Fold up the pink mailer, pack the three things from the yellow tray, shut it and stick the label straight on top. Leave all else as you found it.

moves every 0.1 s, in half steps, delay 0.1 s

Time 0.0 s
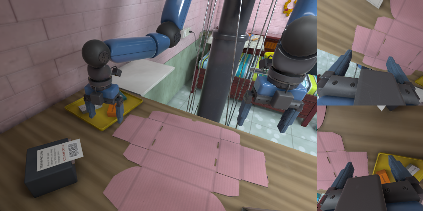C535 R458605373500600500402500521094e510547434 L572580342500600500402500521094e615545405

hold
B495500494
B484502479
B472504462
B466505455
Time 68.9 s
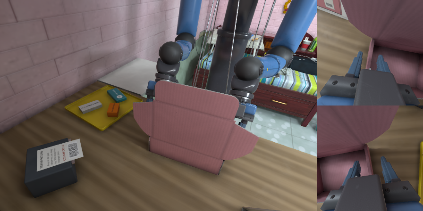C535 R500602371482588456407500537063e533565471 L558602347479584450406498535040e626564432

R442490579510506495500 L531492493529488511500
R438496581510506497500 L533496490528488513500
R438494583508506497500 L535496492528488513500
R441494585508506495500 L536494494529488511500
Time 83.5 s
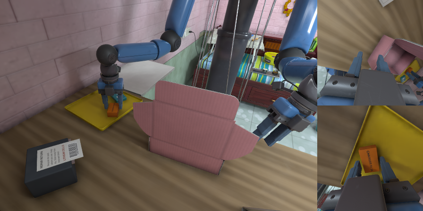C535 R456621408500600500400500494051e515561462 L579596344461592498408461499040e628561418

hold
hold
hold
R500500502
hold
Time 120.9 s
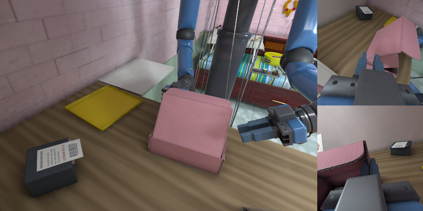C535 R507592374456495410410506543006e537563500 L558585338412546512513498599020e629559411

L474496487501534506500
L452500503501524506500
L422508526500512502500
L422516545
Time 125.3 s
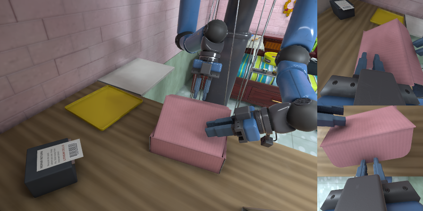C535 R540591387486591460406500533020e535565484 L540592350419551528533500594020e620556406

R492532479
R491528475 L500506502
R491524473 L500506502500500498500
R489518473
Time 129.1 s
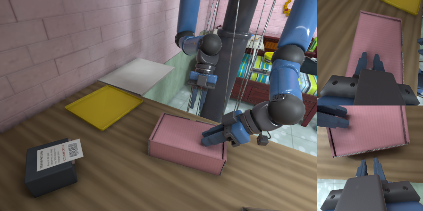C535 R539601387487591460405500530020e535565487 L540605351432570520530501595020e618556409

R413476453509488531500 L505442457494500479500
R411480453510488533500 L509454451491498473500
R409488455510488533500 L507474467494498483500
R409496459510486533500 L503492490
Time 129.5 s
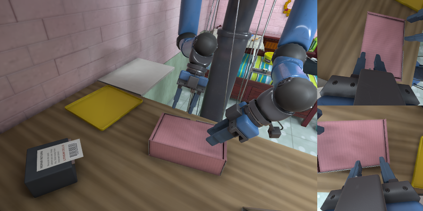C535 R522597377472588463405478521050e536565476 L542595344443581517529500596028e614553403

R409500461508486535500
R409504459508486535500
R411506459510486533500
R411506459510486533500
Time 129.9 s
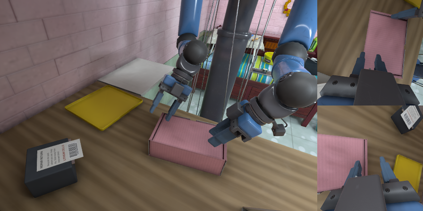C535 R502596367454581465412453508050e535564466 L542594342445582516529500596028e614552402

R411504459508486535500
R411504461508486535500
R413504461508486535500
R413504459508486533500
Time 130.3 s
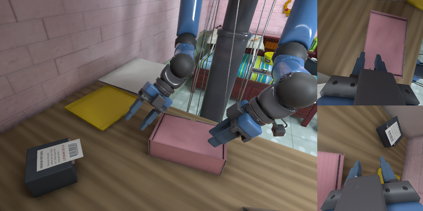C535 R482598358438570464427432496050e532562458 L542594342445582517529500596028e614552402

R413504459510486533500
R415504459510486533500
R421504460507486531500
R430502465507488527500
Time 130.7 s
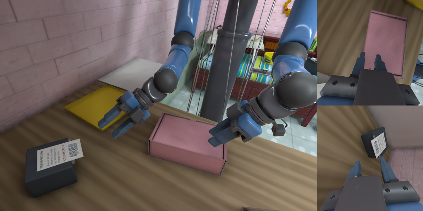C535 R462598349426555462447417484050e527559448 L542594342445582516529500596028e614552402

R459502478504492518500
R489500493
R500500502
hold
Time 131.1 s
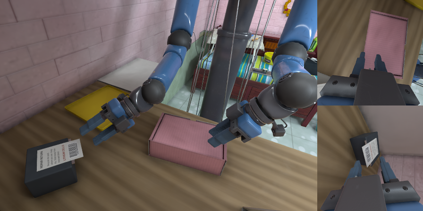C535 R452599343421546459460411478050e523556442 L542594342445582517529500596028e614552402

hold
hold
L498500500
R500500502 L498500500
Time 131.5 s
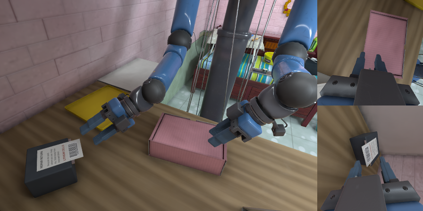C535 R453599344421545458460411478050e523556442 L542594342445582517529500596028e614552402

L500500500
hold
L500500500
hold
R491508495498500502500
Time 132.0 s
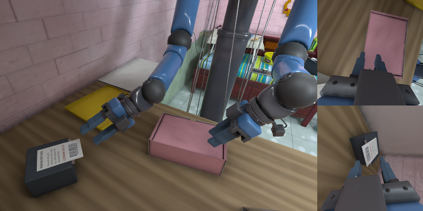C535 R453599344421545458460411478050e523556443 L542594342445582517529500596028e613552402

R472522485497500506500
R462526480
R464522482498498502500
R475514489
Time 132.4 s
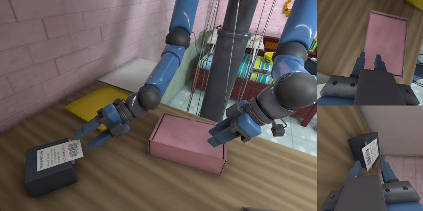C535 R448603341420542458463409480050e520553437 L542594342445582516529500596028e613552402

R491506495
hold
hold
hold
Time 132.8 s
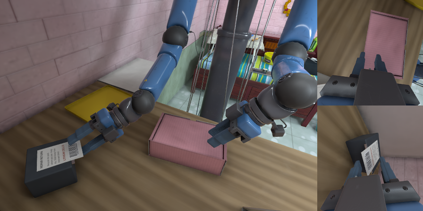C535 R444605339420542457463409480050e518551434 L542594342445582517529500596028e613552402

hold
R498500500502500500460
R498500500502500500460
R500500500500500500460
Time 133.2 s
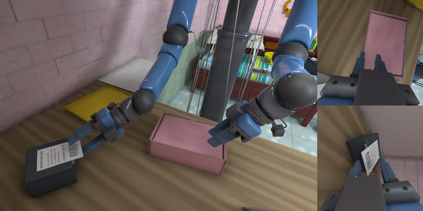C535 R444605339420542457463409479050e518550434 L542594342445582517529500596028e613552402

hold
R500498502500500500465
hold
R500500500
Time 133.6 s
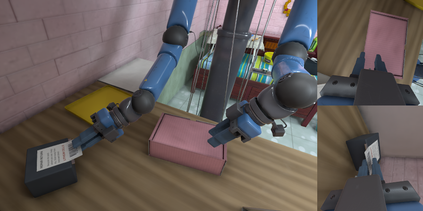C535 R444605339420542457463409479010e518550434 L542594342445582517529500596028e613552402

hold
hold
hold
R500478500500500502500
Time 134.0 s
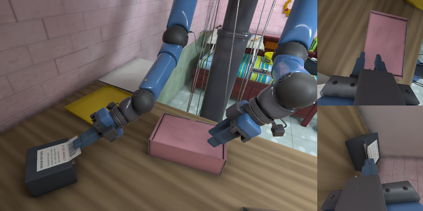C535 R444604339420542457463409480000e518550434 L542594342445582517529500596028e613552402

R500450500498500504500
R513428505495498511500
R529418511492494515500
R560442520493488511500
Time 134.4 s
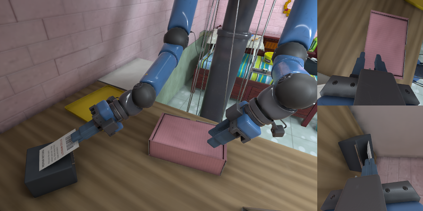C535 R445595339419538456467407481000e520553438 L542594342445582517529500596028e613552402

R585474527496480504500
R596494530498476502500
R598500530498474502500
R598502528500474502500
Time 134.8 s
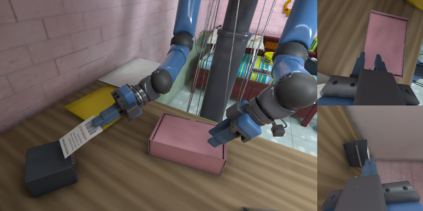C535 R462587345424533444474405481000e528561454 L542594342445582517529500596028e613552402

R599502528500474502500
R600502530498474500500
R600502530498474500500
R600502530498474500500
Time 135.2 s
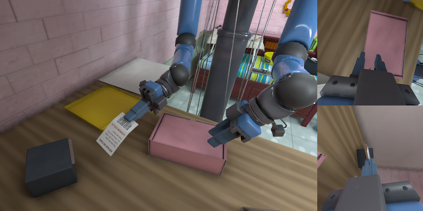C535 R483588352436532430479405476000e534565471 L542594342445582517529500596028e613552402

R600502530500474500500
R600502530500474500500
R602502529498474500500 L498500502
R602502529498474500500 L491504511
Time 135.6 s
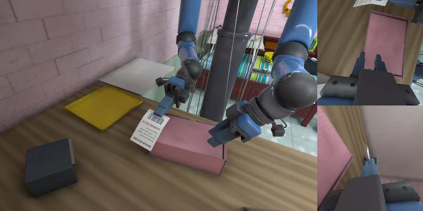C535 R506588359451532419484405473000e536565486 L542594342445582517529500596028e613552402

R600502530500474500500 L484508518
R594502528500476500500 L489506513
R581502526500478500500
R548502515500486500500 L500500500
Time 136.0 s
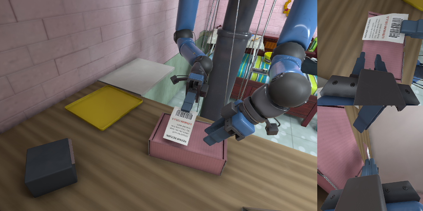C535 R527588365466531411489405471000e533564496 L540596345445582517529500596028e613553403

R516500502
R502500498
hold
R500504500
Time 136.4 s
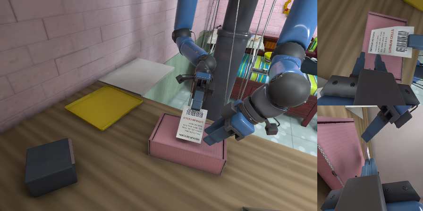C535 R533588367472531409491405470000e531563498 L540596345445582517529500596028e613553404

R500522502502500500500
R501540506506500499500 L494500505
R501544510 L470508521
R503540512502500498500 L444518540
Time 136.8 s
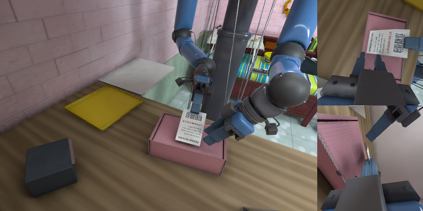C535 R533593368472533410491406468000e531563498 L539596345445582517529500596028e613553404

R503534512 L441532551
R503530510 L453542547
R503526508 L475538529
R503522506 L493528511
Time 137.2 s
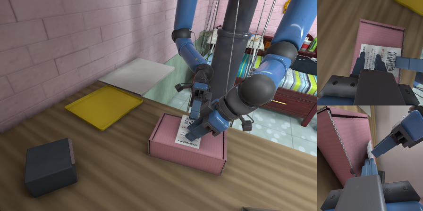C535 R534601370472534410490406468000e531563498 L527602355445582517529500596028e609553408

R504510502 L500518502
hold
hold
R502498498500498500510 L500512500494500501500
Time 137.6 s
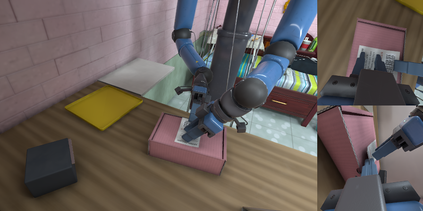C535 R534604371472534410490406467000e531563498 L526605356445582517529500596028e609553408

R504498498500498500509 L500512500488500503500
L500512500490500503500
R504494502
R506486519
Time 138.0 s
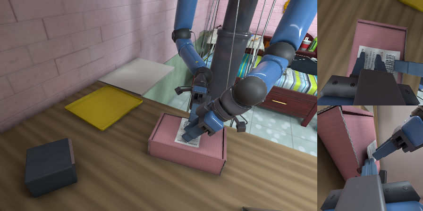C535 R534605371472534411490406467000e531563498 L526605356444582512529506595028e610555410

R504478542
R482470558 L500512500
R457466565 L500508504
R434468561 L506492521
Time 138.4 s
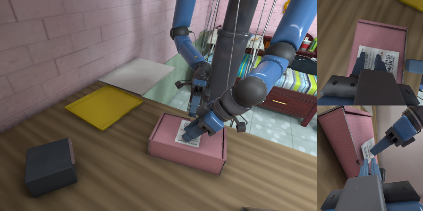C535 R533600379472534410490406467009e528561507 L526605356443581512529506595028e610555410

R425474550 L512476541
R438478539 L512478537
R457482529 L511496527
R464486522 L510508521
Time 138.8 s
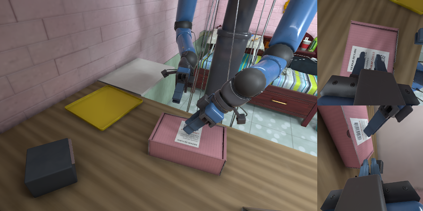C535 R519594391473534410490406467009e536556521 L528602362444582512529506596028e613558416

R467490516 L506514515
R483494506 L501524508
L500522504
R500500500 L500510502
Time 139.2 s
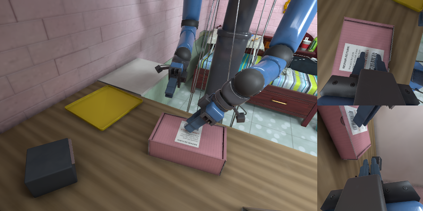C535 R513592394472534410490406467009e544554523 L530605366444582512529506596028e615559419

hold
hold
hold
R498502498500500500540 L512474499506500497532
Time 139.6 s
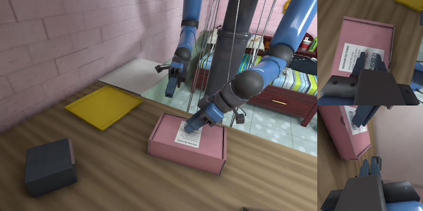C535 R513592394472534410490406467009e544554523 L529605366443581512529506596028e616559419

R498500500500500500540 L527440491512500495500
R500498500500500500540 L550428477
R502500500500500500540 L575438470504500498500
R502500500500500500535 L583450469
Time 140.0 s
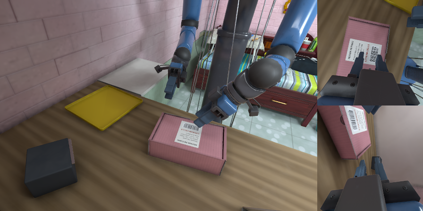C535 R512592394472534410490406467033e545554523 L538594363445582516529501596041e616559417

L575460470
L544476481
L513492493
hold
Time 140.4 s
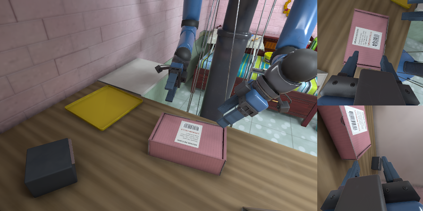C535 R513592394472534410490406467060e544554523 L551587358445582517529500596060e621559415

hold
hold
hold
hold
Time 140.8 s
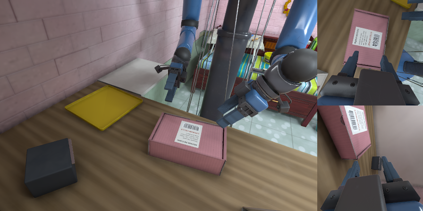C535 R512592394472534410490406467060e544554523 L550587358446582517529500596060e621559415

hold
hold
hold
hold
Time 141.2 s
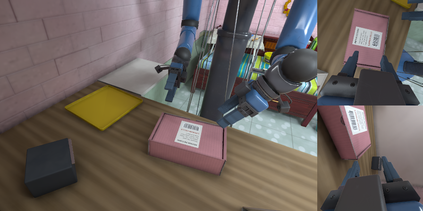C535 R513592394472534410490406467060e544554523 L551587358446582517529500596060e621559415

hold
hold
hold
hold
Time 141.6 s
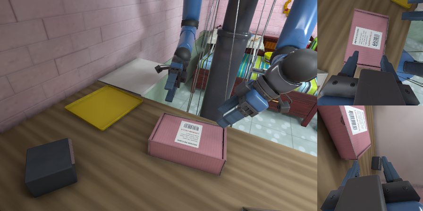C535 R513592394472534410490406467060e544554523 L551587358446582517529500596060e621559415

done
